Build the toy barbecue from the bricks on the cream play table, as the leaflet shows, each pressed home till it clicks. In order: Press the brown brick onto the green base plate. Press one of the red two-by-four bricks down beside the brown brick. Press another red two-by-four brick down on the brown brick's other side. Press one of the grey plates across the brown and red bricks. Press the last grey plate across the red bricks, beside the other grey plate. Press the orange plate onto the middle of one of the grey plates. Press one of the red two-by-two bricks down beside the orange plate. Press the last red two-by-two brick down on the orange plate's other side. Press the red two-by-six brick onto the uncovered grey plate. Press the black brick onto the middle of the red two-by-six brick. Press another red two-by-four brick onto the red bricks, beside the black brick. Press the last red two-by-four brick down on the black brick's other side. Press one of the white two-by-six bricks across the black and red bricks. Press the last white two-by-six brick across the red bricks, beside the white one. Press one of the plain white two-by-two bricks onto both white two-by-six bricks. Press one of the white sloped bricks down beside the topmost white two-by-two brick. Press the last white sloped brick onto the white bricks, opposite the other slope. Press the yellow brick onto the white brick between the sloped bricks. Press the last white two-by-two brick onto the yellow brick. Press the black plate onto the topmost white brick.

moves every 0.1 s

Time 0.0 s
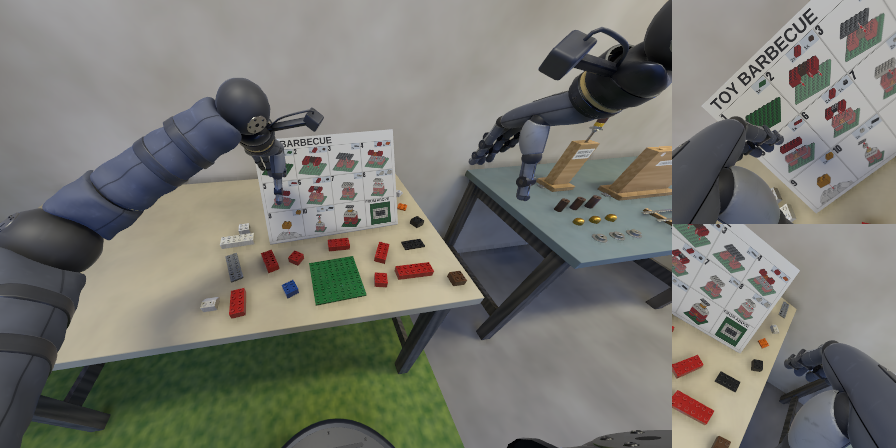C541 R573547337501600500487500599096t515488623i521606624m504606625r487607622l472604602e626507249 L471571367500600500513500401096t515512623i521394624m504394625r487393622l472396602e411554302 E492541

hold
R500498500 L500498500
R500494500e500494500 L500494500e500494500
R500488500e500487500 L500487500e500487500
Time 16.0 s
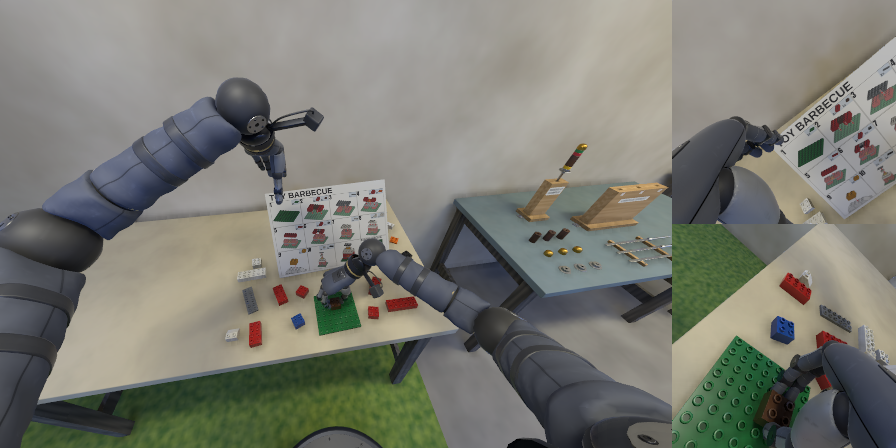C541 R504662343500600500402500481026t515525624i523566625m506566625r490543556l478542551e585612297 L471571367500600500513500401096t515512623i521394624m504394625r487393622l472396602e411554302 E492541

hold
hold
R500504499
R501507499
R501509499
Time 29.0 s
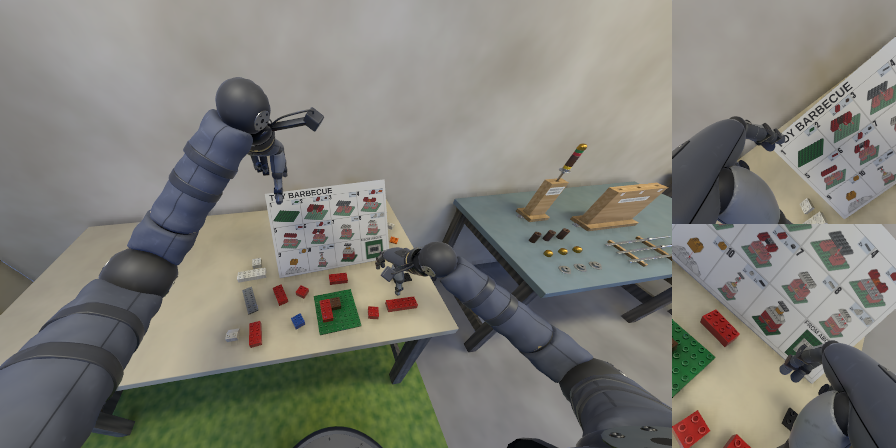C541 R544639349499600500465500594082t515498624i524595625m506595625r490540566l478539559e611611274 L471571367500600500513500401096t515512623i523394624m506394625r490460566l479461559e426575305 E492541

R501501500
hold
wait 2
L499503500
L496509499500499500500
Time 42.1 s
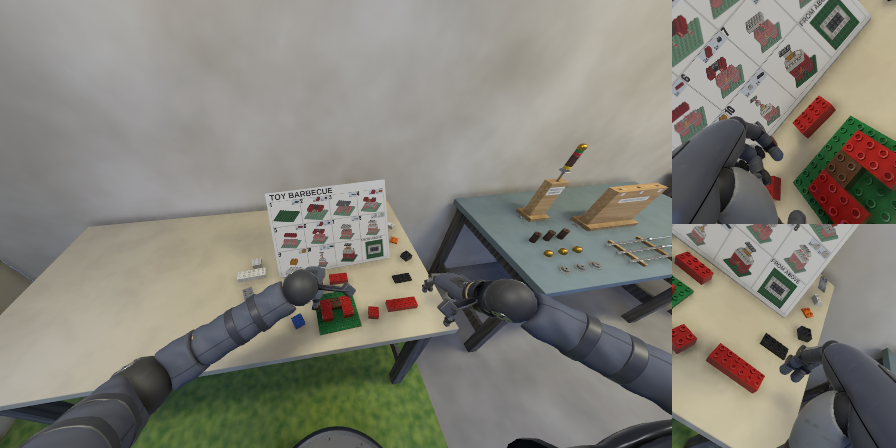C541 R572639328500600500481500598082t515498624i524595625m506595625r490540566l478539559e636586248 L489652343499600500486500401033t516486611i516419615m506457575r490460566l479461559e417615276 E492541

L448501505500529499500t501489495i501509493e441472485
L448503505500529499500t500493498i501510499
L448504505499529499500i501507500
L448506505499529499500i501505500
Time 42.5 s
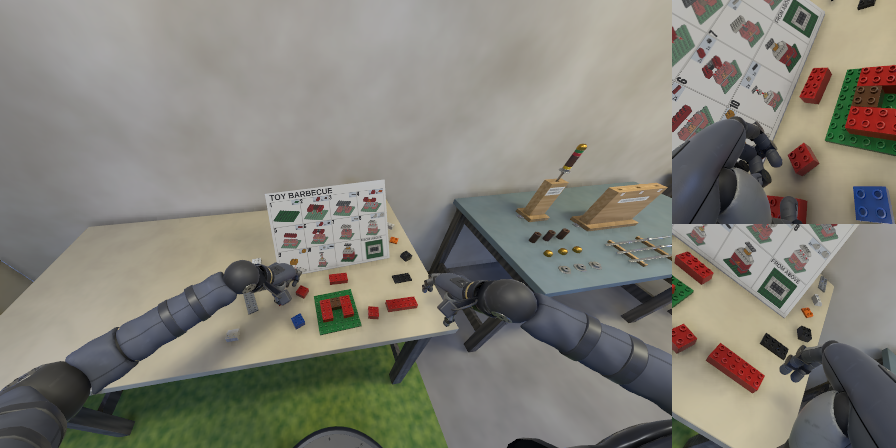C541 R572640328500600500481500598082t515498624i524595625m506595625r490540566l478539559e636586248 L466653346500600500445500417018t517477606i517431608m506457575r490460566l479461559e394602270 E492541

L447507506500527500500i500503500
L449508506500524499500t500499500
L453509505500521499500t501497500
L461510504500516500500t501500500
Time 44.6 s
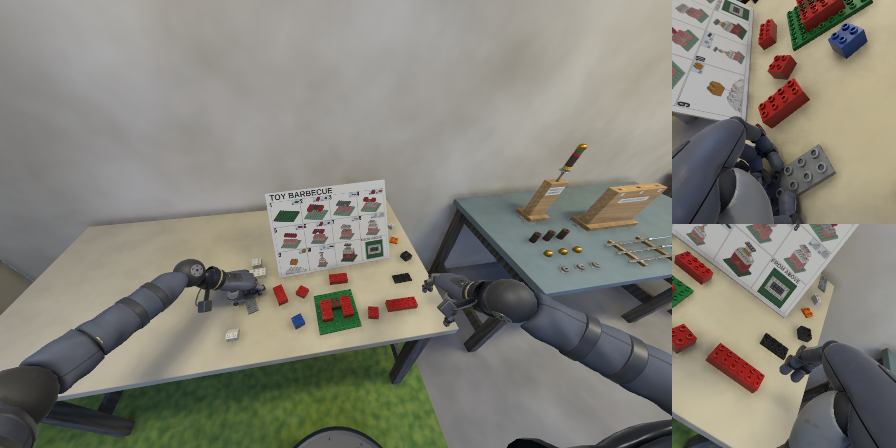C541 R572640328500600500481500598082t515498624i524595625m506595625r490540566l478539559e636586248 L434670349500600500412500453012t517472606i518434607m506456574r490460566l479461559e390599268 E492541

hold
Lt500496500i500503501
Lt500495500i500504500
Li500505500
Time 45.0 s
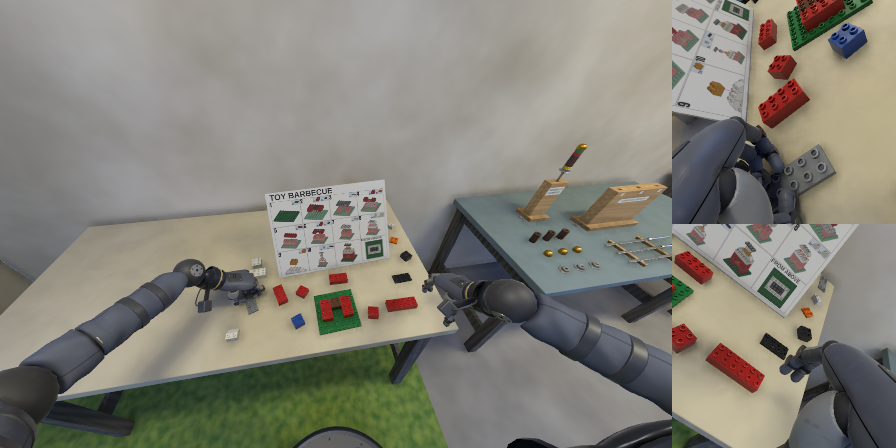C541 R572640328500600500481500598082t515498624i524595625m506595625r490540566l478539559e636586248 L434670349500600500412500453008t517469607i518437608m506456574r490460566l479461559e390599268 E492541

Lt500502500i500505500
Lt501500499i500501499
Lt501497498i501503498m500500497r500500498l500500498
Lt501494497i501503498r500500497
Lt501495498m500500497l501500497
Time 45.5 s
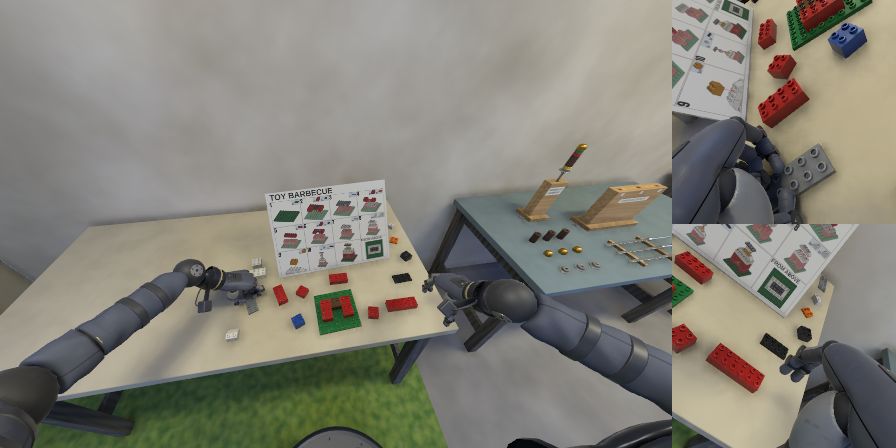C541 R572640328500600500481500598082t515498624i524595625m506595625r490540566l478539559e636586248 L434670349500600500412500453008t518469606i518437607m506456572r490460564l479460557e390599268 E492541

Lm500500497r500500497
Lt500498499i500503499m500500497r500500497l501499498
Lm500500497l500500498
L500499500m500500497r499499498l500499498
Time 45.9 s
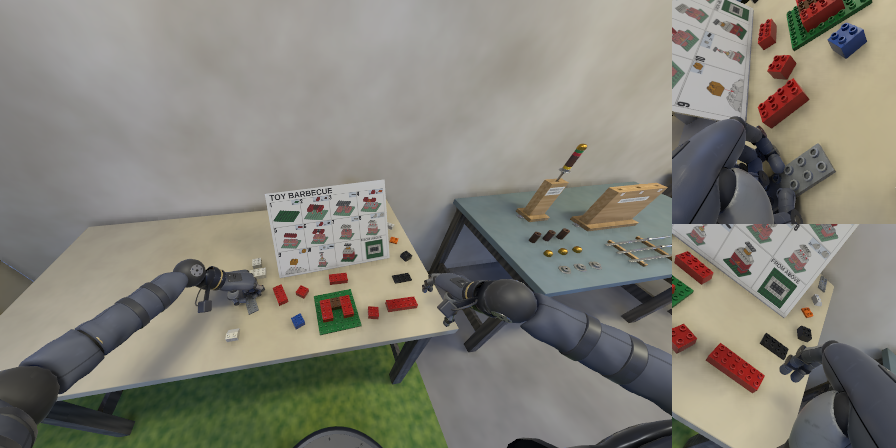C541 R572640328500600500481500598082t515498624i524595625m506595625r490540566l478539559e636586248 L434670349500600500412500453008t517469606i518437607m506456568r491460561l479460555e390599268 E492541

L500489500m500500499
L501475500
L511461499500495500500
L524455498500489500500e487481498
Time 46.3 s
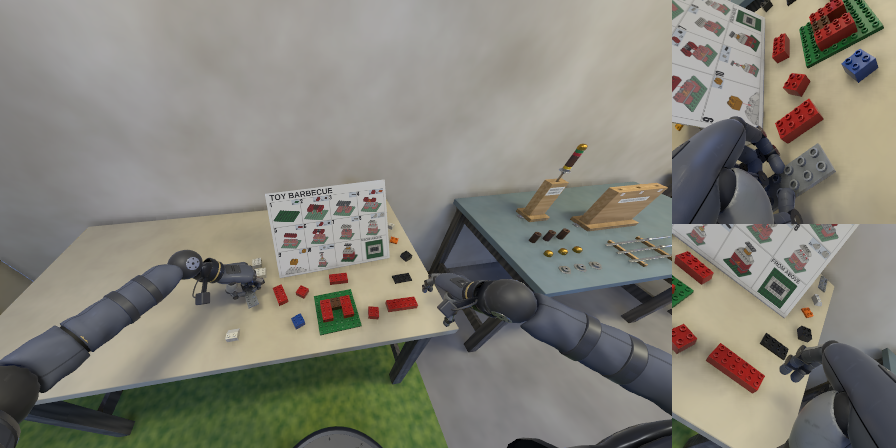C541 R572640328500600500481500598082t515498624i524595625m506595625r490540566l478539559e636586248 L437657349499600500415499448008t517469606i518437607m506456567r490459560l479459554e387595267 E492541

L537464496500482500500l500501501e494491499
L547478496500477500500i501504499e504503503
L552489495500473499500t500497499m500500499r500499499l500500499e513513508
L551494496500471499500t500496498i501505498m500500498r500499498
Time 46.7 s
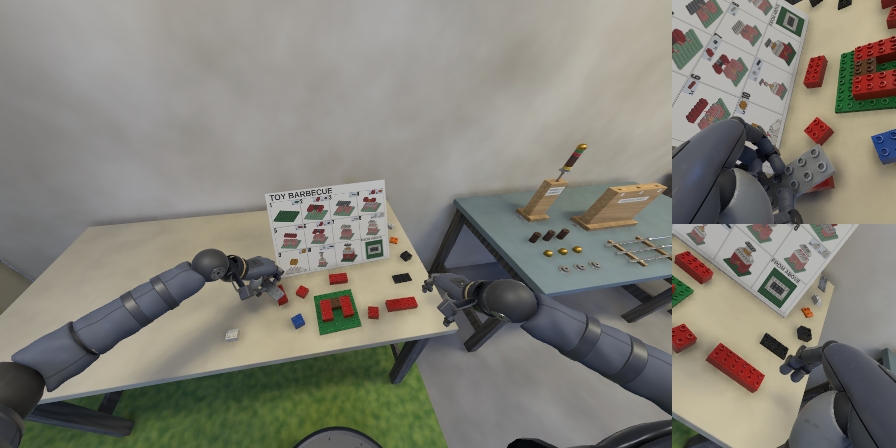C541 R572640328500600500481500598082t515498624i524595625m506595625r490540566l478539559e636586248 L457648346499600500438499421008t517469607i518438608m506456567r490459559l478460554e387595268 E492541

L551499496500469500500m500500497r500499498l501499498
L553502496500466500500t500495498r500499498l500499498
L556506496501465500500m500499498r500499498
L558509496501465500500
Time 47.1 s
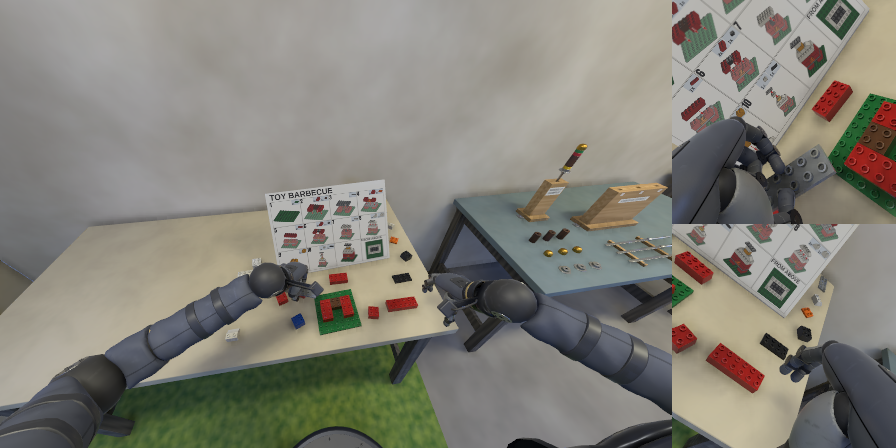C541 R572639328500600500481500598082t515498624i524595625m506595625r490540566l478539559e636586248 L481650345500600500484500401008t517469607i518438608m506455564r490458557l478458552e406608275 E492541

L556512495500469501500
L549515495500476501500
L538516496500483501500e548511506
L525515497500489501500t501496498m500500499r500499499e532506503
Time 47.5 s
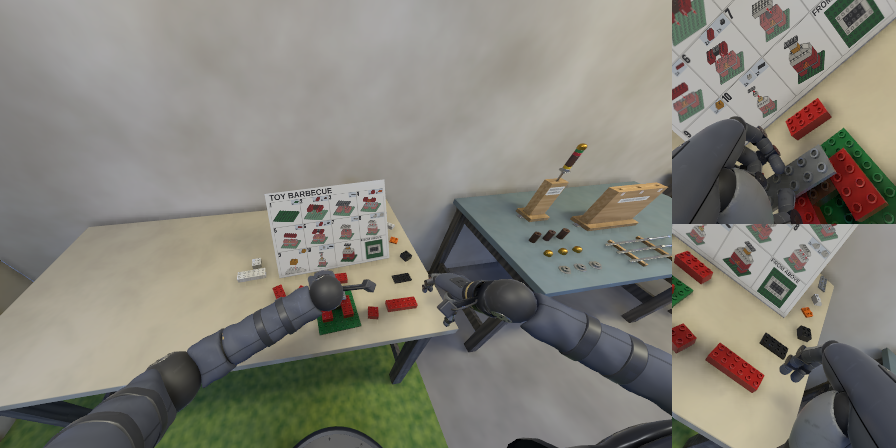C541 R572640328500600500481500598082t515498624i524595625m506595625r490540566l478539559e635586248 L500656343500600500517500401008t517469607i518438608m506455563r490457557l478458551e432618279 E492541

L515512499500494500500t500498499i500503499m501500500e519504501
L507509499500497500500t500499499m500501502r500501501l501500501
Lm500501503r500501503l501501502
L500502499m500501503r500501503
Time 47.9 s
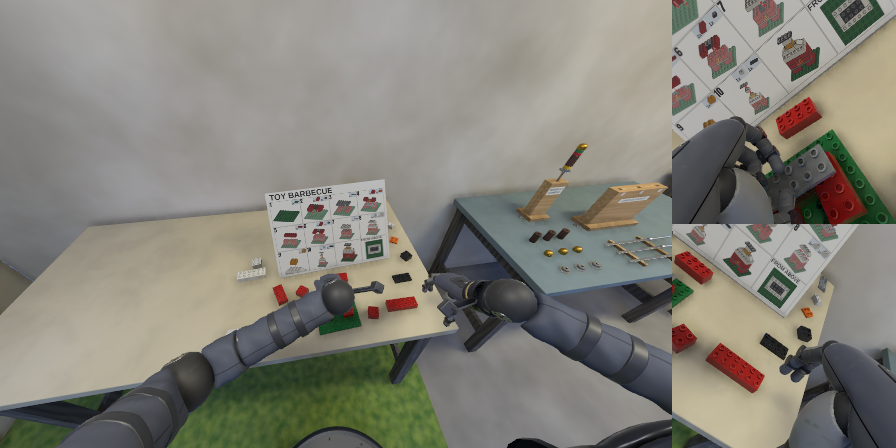C541 R572639328500600500481500598082t515498624i524595625m506595625r490540566l478539559e636586248 L503659343500600500521500402008t517469607i518438608m506456565r490458558l478459553e437619279 E492541

Lm500500502l500501502
hold
hold
L500502501500501499500
L500504502
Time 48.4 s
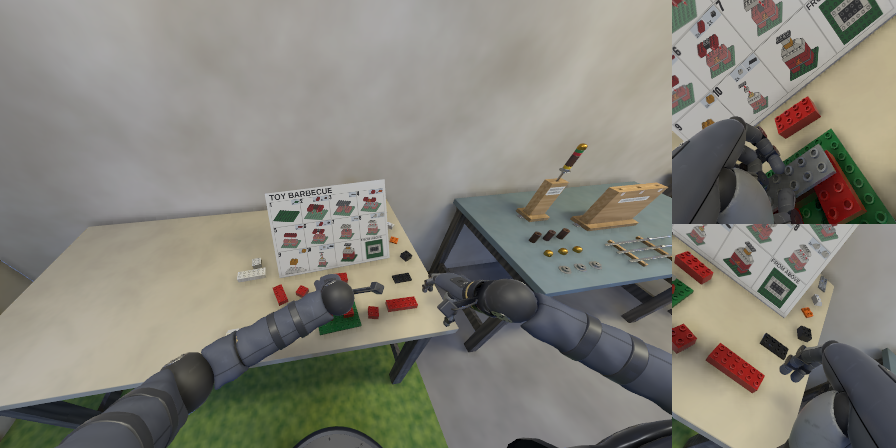C541 R572639328500600500481500598082t515498624i524595625m506595625r490540566l478539559e636586248 L503659343500600500520500402008t517469607i518438608m506456567r490458559l478460554e437619279 E492541

L499505501500501500500
L500505500
L500505500
L500504500
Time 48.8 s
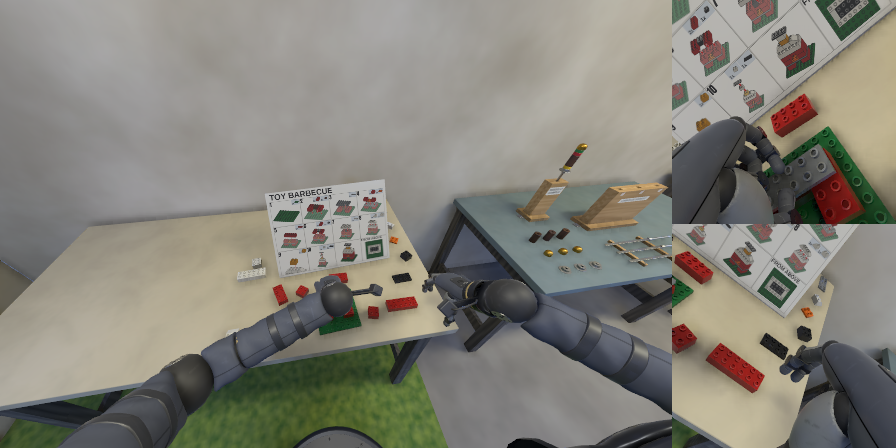C541 R572639328500600500481500598082t515498624i524595625m506595625r490540566l478539559e636586248 L503662343500600500520500402008t517469607i518438608m506456567r490458559l478460554e437619279 E492541

L500502500
hold
hold
L499505500
L499510499
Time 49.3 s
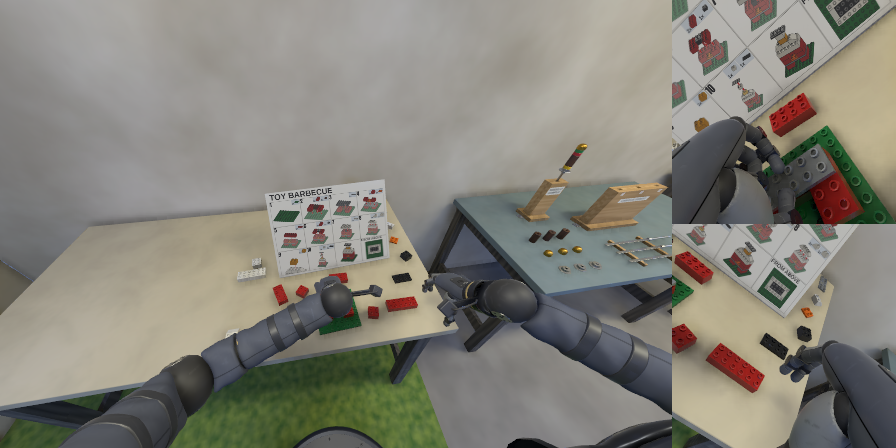C541 R572639328500600500481500598082t515498624i524595625m506595625r490540566l478539559e636586248 L503662343501600501519501402008t517469606i518438607m506456567r490458559l478460554e437620279 E492541

L498514499t500498499l501500500
L497518499i501504499
L497520499t501497499m500500499r500500499l501499499
L497522499m500500498r500500498l500499498
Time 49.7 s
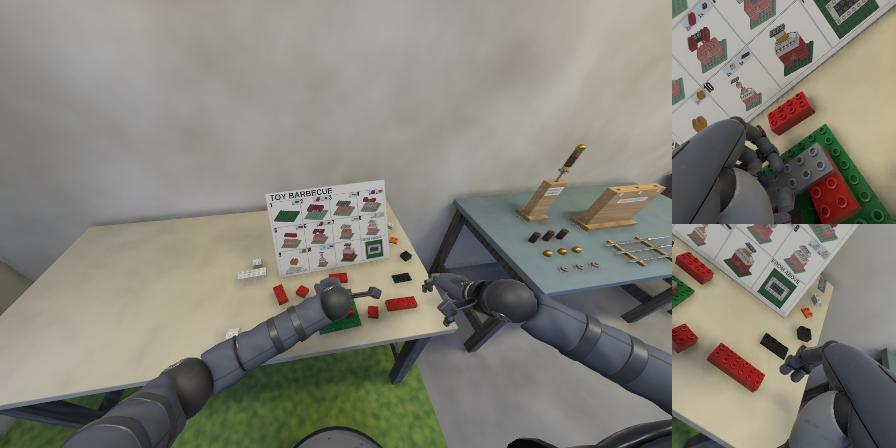C541 R572639328500600501481499598082t515498624i524595625m506595625r490540566l478539559e636586249 L503664344501600502519502402008t517469605i518436606m506456566r490458559l479459554e437620279 E492541

Lt501496500i501506500m500500497r500499498
Lr500499498l500499498
Lm500499498
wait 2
Rt500499500i499502500m500494500
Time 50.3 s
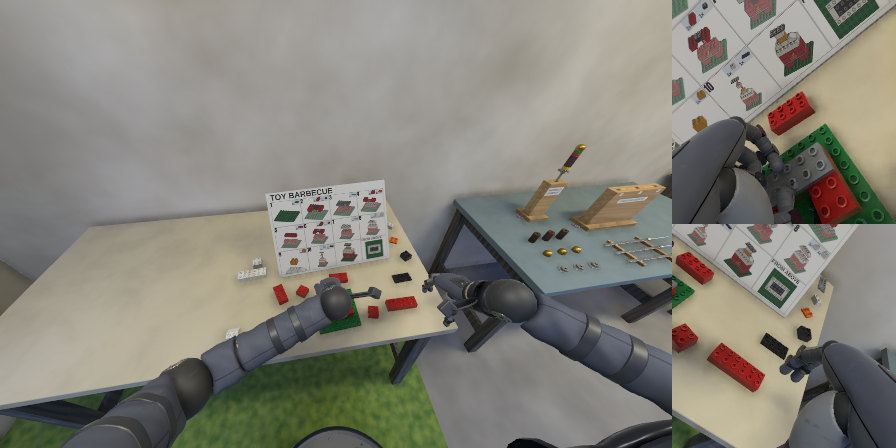C541 R572639328500600501481499598082t515498624i524595625m506595625r490540566l478539559e636586249 L503664344501600502519502402009t518469604i518436606m506455563r490457557l478458551e437621279 E492541

Rt500496500i496505500m499474492
Rt500492499i493508499m499454470
Rt500491499i493508499m500459455
Rm501478461
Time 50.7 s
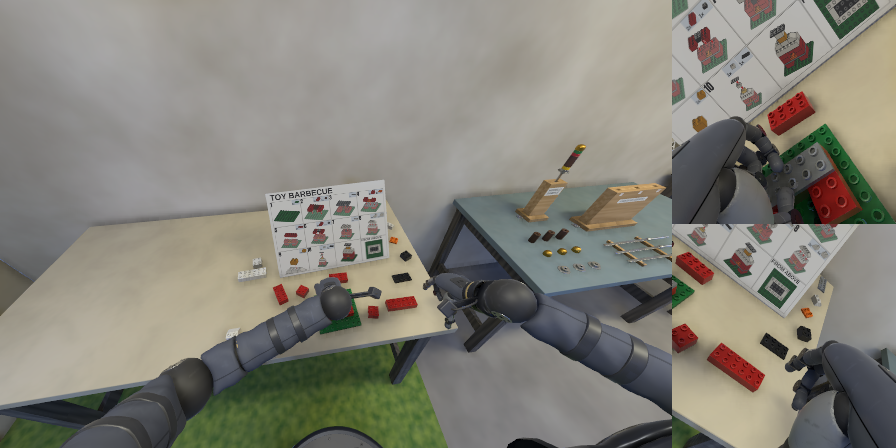C541 R572639328500600501481499598071t515491624i517604624m505549596r490540566l478539559e636586249 L503664344501600502519502402009t518469604i518436606m506455563r490457557l478458551e437621279 E492541

hold
Rm500499493
hold
Rm500500499
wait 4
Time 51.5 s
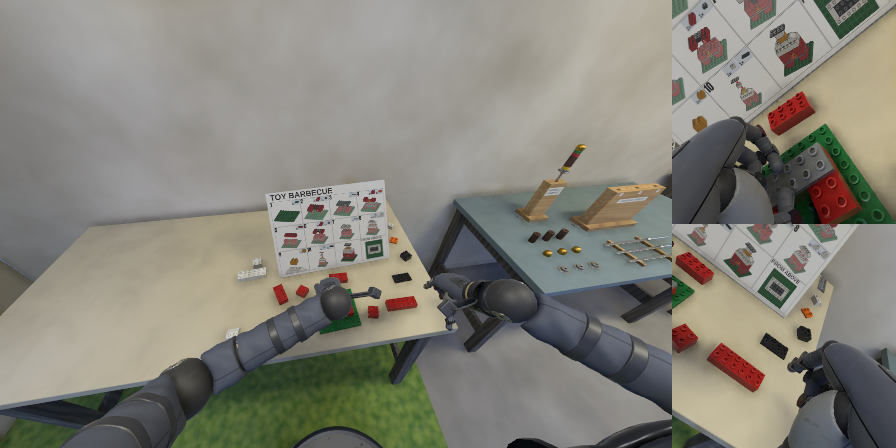C541 R572639328500600501481499598071t515488623i515604624m506544574r490540566l478539559e636586249 L503664344501600502519502402009t518469604i518436606m506455563r490457557l478458551e437621279 E492541

R503491505t500512501i500493501 L498510500t500498500i500504500
R507479507499498500500t500516500i499488501 L500502501t500499500i500501500
R512464510499495500500t500514498i500489500 L500501501498500501500t500501500i500499500
R515451511500493500500t500510492i500493498e508471499
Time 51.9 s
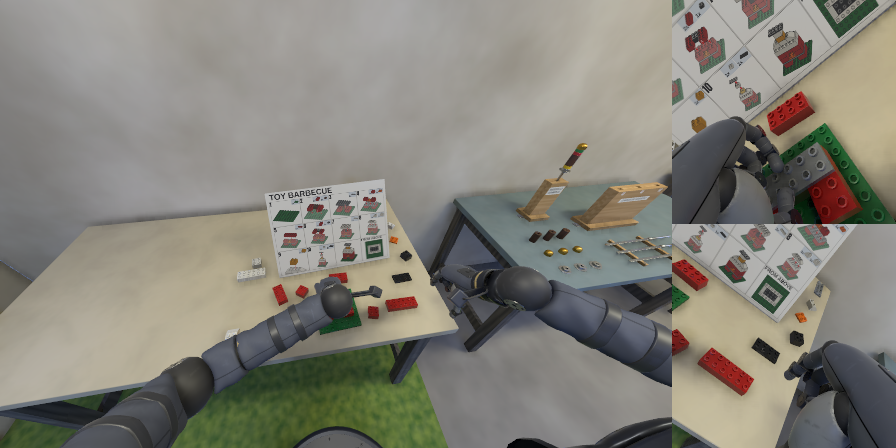C541 R575630330500600500478500597050t515503623i515592626m506544574r490540566l478539559e639576249 L503663343500600500519500402009t517469605i518436606m506455563r490457557l478458551e437620278 E492541

R516446511500491500500t501512485i500491488 L499500499
R519446512500490500500t501510486i501488483 L500497499
R520446514500490500500t501512490i501490485 L500489500
R519448514500490500500t501510496i502491493 L499478501e497493508
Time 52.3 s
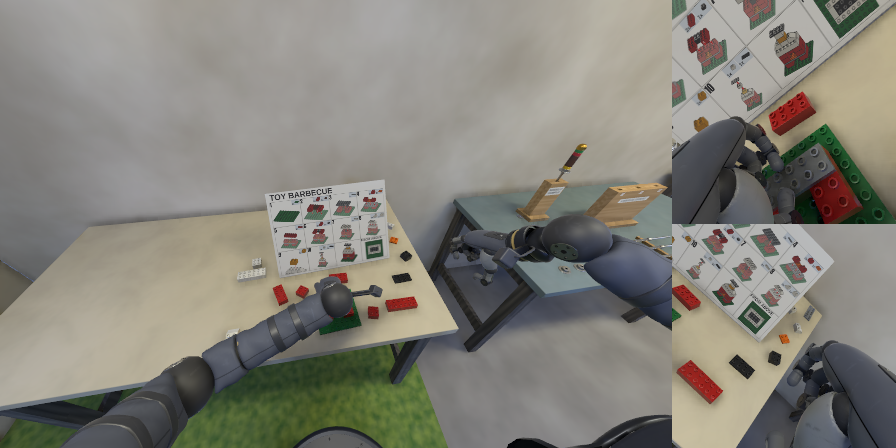C541 R583606335500600500464500593029t516517608i516578610m506544574r490540566l478539559e640572249 L503662343500600500519500402010t518470605i518435606m506455563r490457557l478458551e437620278 E492541

R516455511500492500500i501490498 L493463502500502500500t500501500m500501503r500501502l500501502e490489512
R513463509500494500500t500503500i500495500 L487450502500504500500t500502501i500499501m500500506r500500504l500502503e485486513
R510473507500496500500t499500500i501495500 L483445502499505500500m500500506r500502506l501503504e483483514
R508482505500498500500t500499500i501496500 L482445502499507500500m500500506r500501504l501501504e483481514
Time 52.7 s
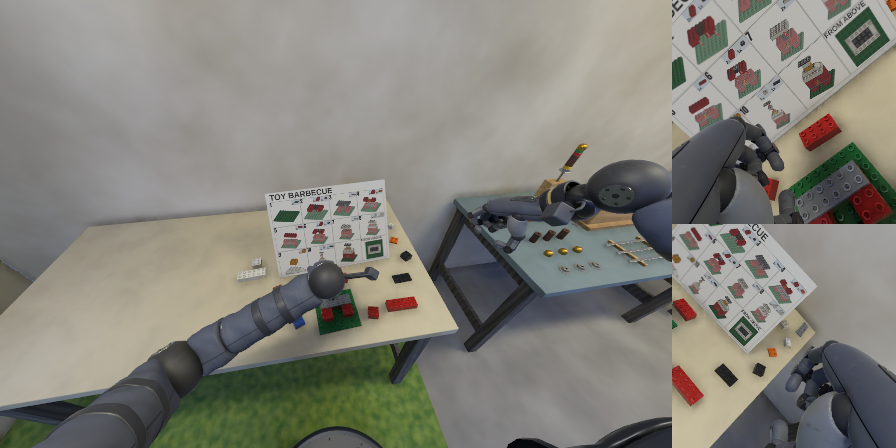C541 R589589339500600500455500589018t517524607i517570608m506544574r490540566l478539559e640566253 L499641344500600500515500401012t518471606i518435607m506455568r490458560l478460554e432614284 E492541

R505491503t500502500 L482445502500508500500i499499501m500501505l500500503e483480514
R503497502t501504500 L482445502500509500500m500501504r500500502l500500503e484479514
Rt500502500 L481445502499509500500e485477515
R500500500500499500500t500501499i500497499m500500499r500500499 L481446502499508500500r500500502e487475515
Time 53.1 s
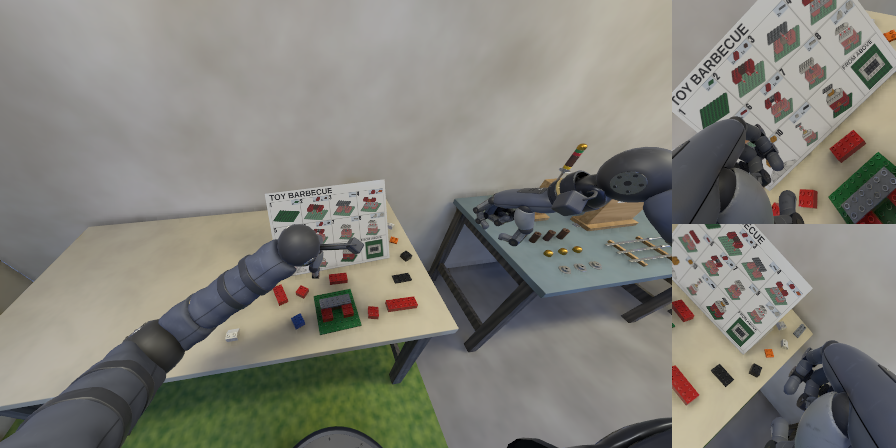C541 R591587340500600500454500589014t517526607i518566608m506544574r490540566l478539559e640564254 L490617345500600500501500400012t518472606i517434608m506456574r490459564l479461558e424605290 E492541

Rt500501500i499500500m501500500r500500501 L481446502500508500500r500500502l500500501
R500500500500500500500t501501499i500498499r500499500 L481448503500508500500
Rt501501500i500501500m500500501r500500501 L484455502500506501500r500501501e485467513
L486463502500504501500e479462511
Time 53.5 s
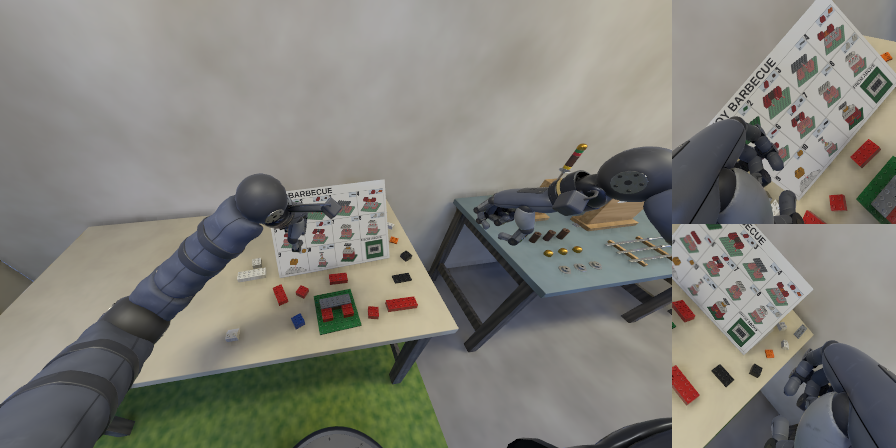C541 R591587340500600500454500589012t518527606i518565607m507544574r490540566l478539559e640564254 L483595345500600500490500400012t518472606i517434608m506456574r490459566l478461559e418592296 E492541

L489473501499503500500e481467507
L492481501499502499500e484476503
L495490501e489483501
L497496500e493490500
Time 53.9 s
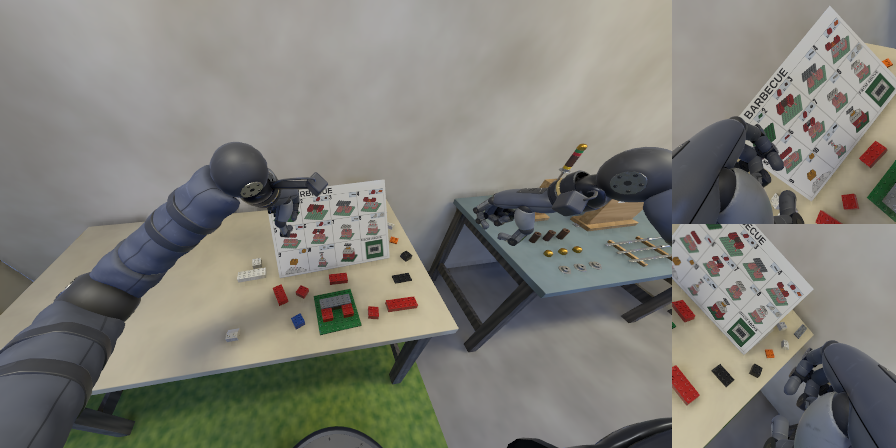C541 R591587340500600500454500589012t518528606i518566607m506544575r490540567l478539559e641564254 L479586346500600500487500401012t518472606i517434608m506456574r490460566l478461559e412581298 E492541

Le497495500
L500500500
hold
hold
B501500499
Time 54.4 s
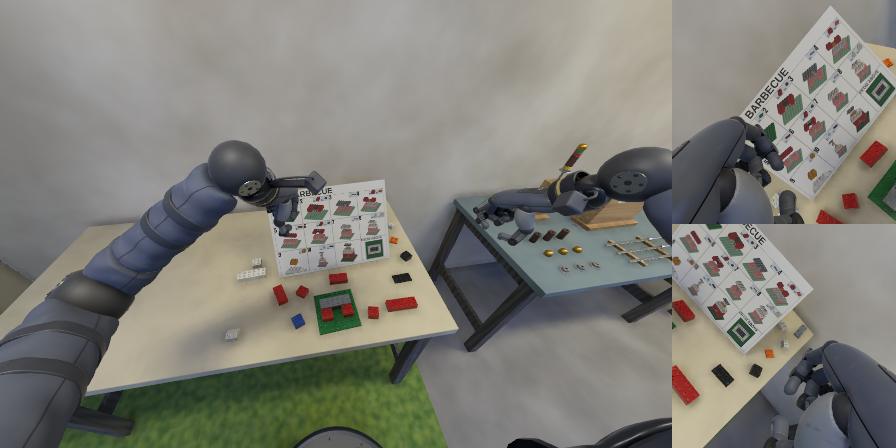C541 R591587340500600500454500589012t518528606i518566607m506544575r490540567l478539559e640564254 L479585346500600499487500401012t518472606i517434608m506456574r490460566l478461559e411579298 E492541

B507500493
B519500481
B533499468
R501503505 B545498457
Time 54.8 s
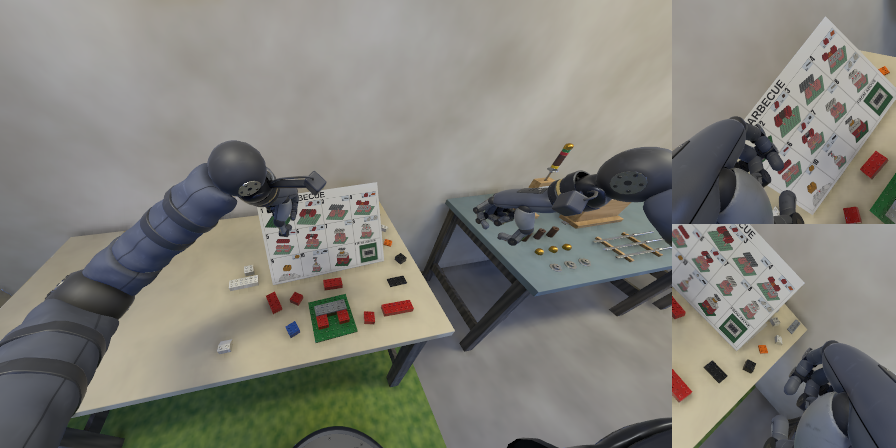C541 R591586341500600501454499589012t518528606i518566607m506544575r490540567l478539559e641565256 L479585346501600500487500401012t518472606i517434608m506456574r490460566l478461559e411579299 E492541

L502503505 B553498450
L502501503 B558497446
R501500499 L501499500500501500500 B560497443
B559497444
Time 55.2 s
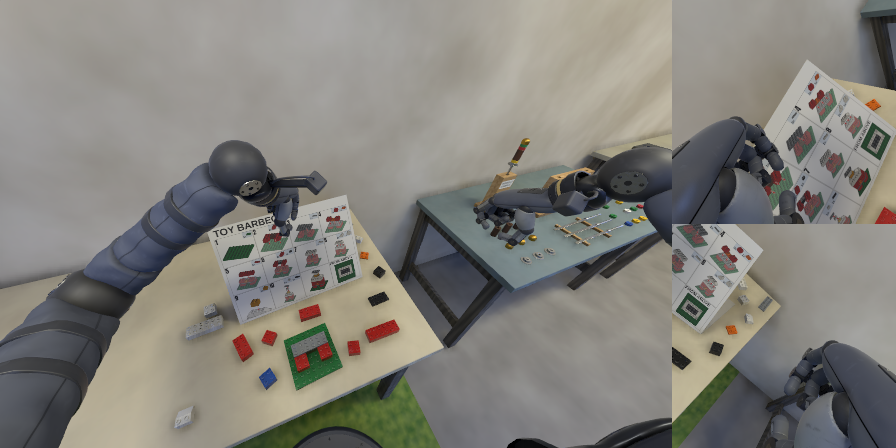C541 R591587340500600500454500589012t518528606i518566607m506544575r490540567l478539559e641565254 L479585346501600499486500401012t518472606i517434608m506456574r490460566l478461559e411579298 E492541

B554497449
B545498457
B534499469
B521499481
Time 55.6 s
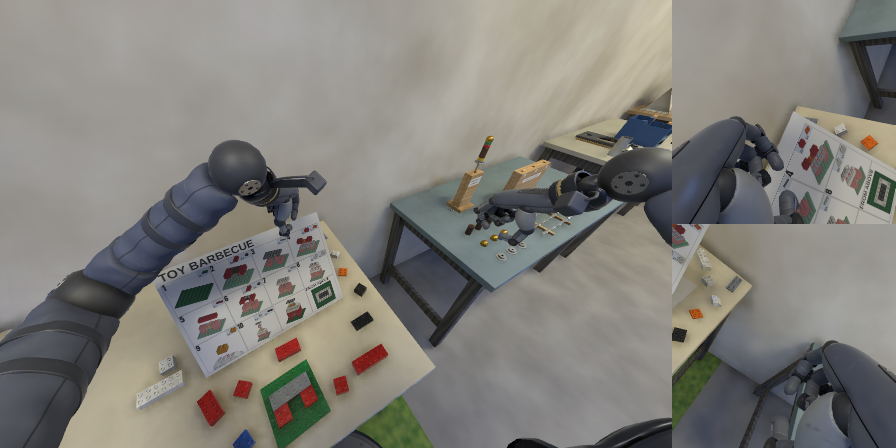C541 R591587340499600500454500589012t518528606i518566607m506544575r490540567l478539559e640565252 L479586346500600499486499401012t518472606i517434608m506456574r490460566l478461559e411579296 E492541

B509500493
R498498497 L498498496 B503500506
L498499497 B504500517
B508500528
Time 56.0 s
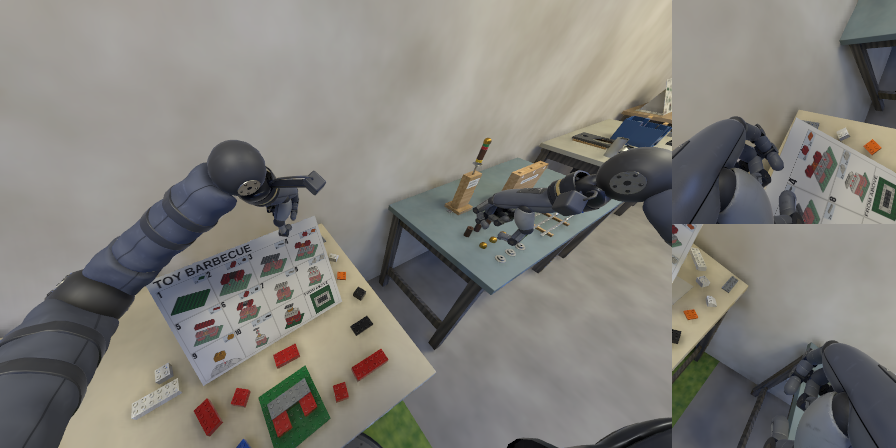C541 R591587341499600500454499589012t518528606i518566607m506544575r490540567l478539559e640565255 L479585346500600500486500401012t518472606i517434608m506456574r490460566l478461559e410579299 E492541

R498501503 L498502503500499500500 B512500539
B515500550
R498500501 B517501559
R498499500 L498500499 B519501566
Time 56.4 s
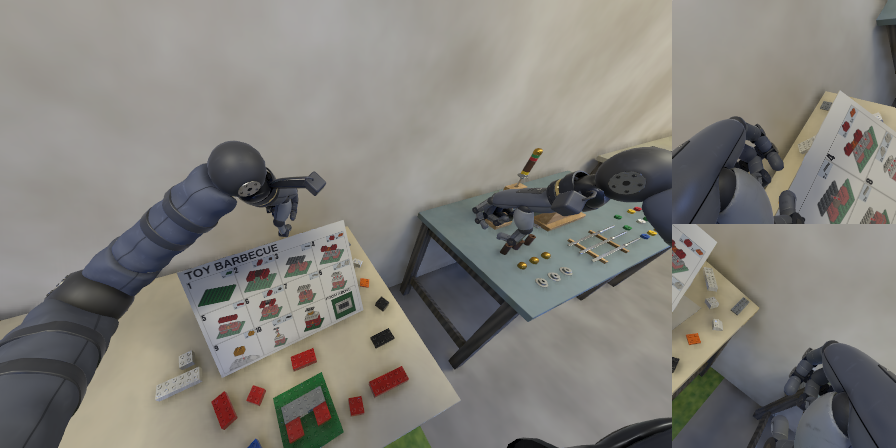C541 R590587340499600500454500589012t518528606i518566607m506544575r490540567l478539559e640564254 L478585346500600500487500401012t518472606i517434608m506456574r490460566l478461559e410579297 E492541

B521501570
L499500500 B523501574
B524501578
L499500500 B524502580
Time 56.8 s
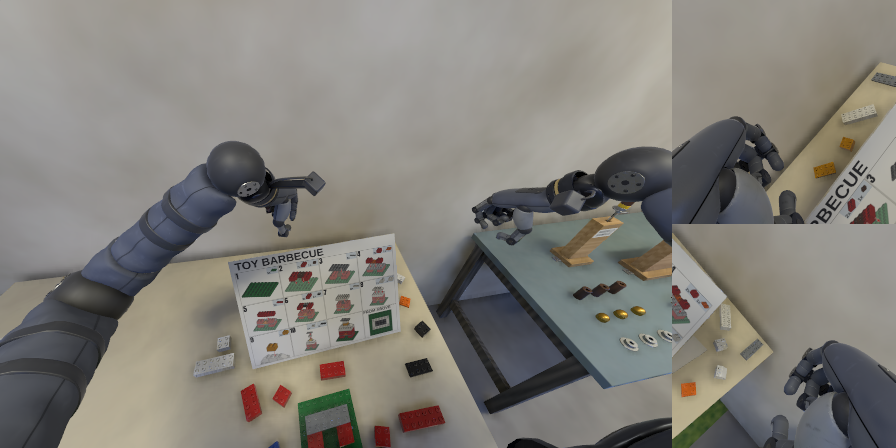C541 R590587341500600500454500589012t518528606i518566607m506544575r490540567l478539559e640564254 L478585346500600500487500401012t518472606i517434608m506456574r490460566l478461559e410579297 E492541

B523502579
B522502575
R499499499 B521501569
B519501563
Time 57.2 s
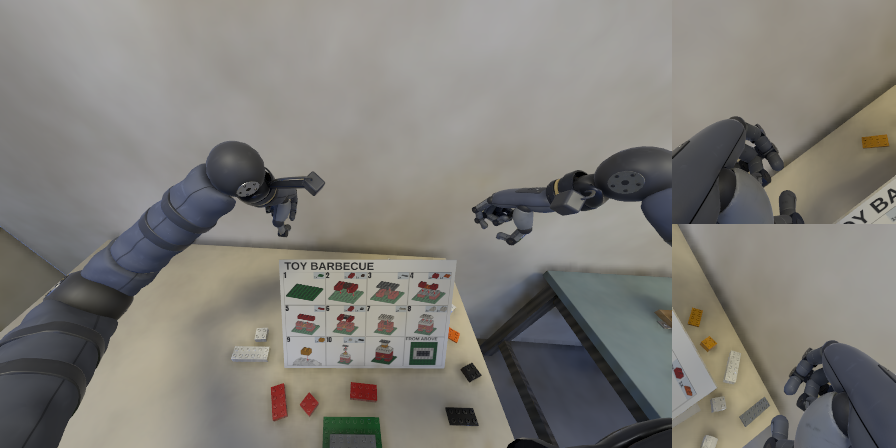C541 R590587341500600500454500589012t518528606i518566607m506544575r490540567l478539559e641564254 L478586346500600500487500401012t518472606i517434608m506456574r490460566l478461559e410579297 E492541

R501500499 B517501556
B515501548
B512501537
R501499499 L501499499 B508500526
